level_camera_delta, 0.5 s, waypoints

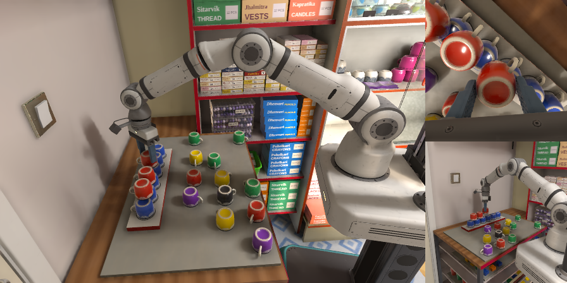R -248 497 720, 0 100 0, -74 0 68, 53. Base. Camera 1441, -2 53 85, 100 4 0

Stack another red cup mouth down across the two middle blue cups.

R500518498500500500491
